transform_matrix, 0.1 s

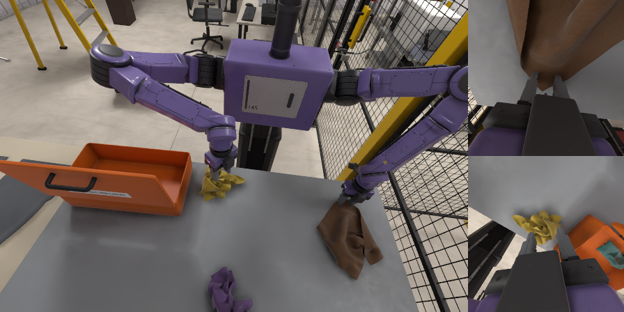R 342 -137 1041, 0 0 -100, 76 -65 0, 44. L 278 375 865, 0 0 -100, -1 -100 0, 34. Base. Camera 748 -62 1657, -62 -5 -78, -14 99 4
right matrix: 0.647 0.763 -0.001 0.342 0.763 -0.647 -0.003 -0.137 -0.003 0.001 -1.000 1.041; gripper: 0.044
left matrix: 1.000 -0.009 0.005 0.278 -0.009 -1.000 0.003 0.375 0.005 -0.003 -1.000 0.865; gripper: 0.034
base: 0.000 0.000 0.000

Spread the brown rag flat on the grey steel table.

left matrix: 1.000 -0.009 0.005 0.278 -0.009 -1.000 0.004 0.375 0.005 -0.004 -1.000 0.864
